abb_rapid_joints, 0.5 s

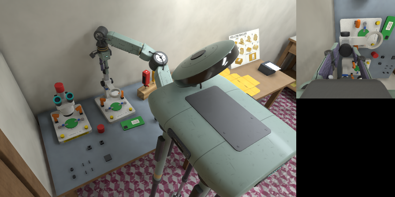R joints 22 115 -80 70 -69 108 -39, 769 157 266, -1 -1 -100, -100 -3 1, 36. Torso joints 621. Base. Camera -263 492 1036, 60 -40 -69, -50 -86 6
MoveAbsJ [22.2,114.6,-80.1,69.7,-69.2,107.9,-39.2], vmax, fine, tool0;
g_MoveTo 36.4;
Set_torso [620.6];
Set_base [0.0,0.0,0.0];

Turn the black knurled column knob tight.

MoveAbsJ [22.5,117.2,-83.6,69.5,-65.8,105.3,-2.1], vmax, fine, tool0;
g_MoveTo 31.7;
Set_base [0.2,0.1,0.0];
